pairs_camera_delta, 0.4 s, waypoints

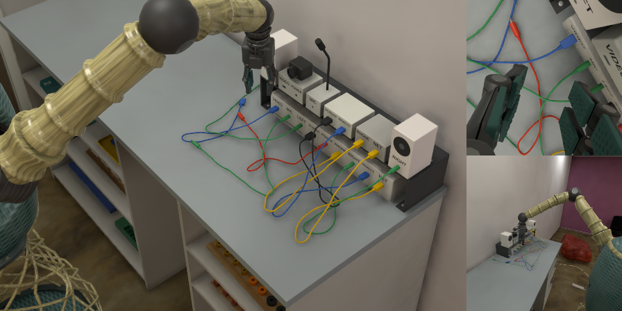R 74 -198 1917, 6 69 72, 98 11 -19, 46. Base. Camera 2202, -4 -73 -68

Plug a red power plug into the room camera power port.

position x=-35 y=-1 z=+59 rotation rx=-3.4 ry=-22.1 rz=-20.6 | base forward=+0 left=+0 turn_left=+0.0
